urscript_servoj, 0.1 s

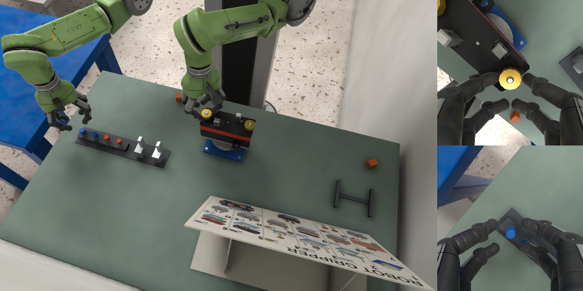R joints 18 1 35 66 135 127 -20, 498 -337 880, 0 0 -100, -72 70 0, 29, tips 19 -23 146, 18 22 146, -18 22 147, -18 -23 147. L joints -31 -24 57 77 124 143 -70, 384 16 931, 0 0 -100, 71 -70 0, 29, tips 18 23 147, 18 -23 147, -18 -8 142, -18 10 143. Torso joints 800. Base. Camera 834 206 1603, -46 -15 -88, -30 95 -1
servoj([0.3203, 0.0197, 0.6155, 1.1446, 2.3499, 2.2215, -0.3410]) # right
rq_move(197) # right
set_thumb([0.019, -0.023, 0.146]) # right
set_index([0.018, 0.022, 0.146]) # right
set_middle([-0.018, 0.022, 0.147]) # right
set_ring([-0.018, -0.023, 0.147]) # right
servoj([-0.5395, -0.4115, 0.9862, 1.3496, 2.1586, 2.4956, -1.2239]) # left
rq_move(195) # left
set_thumb([0.018, 0.023, 0.147]) # left
set_index([0.018, -0.023, 0.147]) # left
set_middle([-0.018, -0.008, 0.142]) # left
set_ring([-0.018, 0.010, 0.143]) # left
set_torso([0.800])
set_base([0.000, 0.000, 0.0000])

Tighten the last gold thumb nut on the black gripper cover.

rq_move(196) # right
set_thumb([0.018, -0.023, 0.146]) # right
set_index([0.018, 0.023, 0.146]) # right
set_middle([-0.018, 0.023, 0.146]) # right
set_ring([-0.018, -0.023, 0.146]) # right
servoj([-0.5371, -0.3255, 0.8772, 1.3959, 2.1205, 2.5487, -0.7573]) # left
rq_move(182) # left
set_thumb([0.019, 0.027, 0.146]) # left
set_index([0.018, -0.026, 0.146]) # left
set_middle([-0.018, -0.023, 0.146]) # left
set_ring([-0.018, 0.023, 0.146]) # left
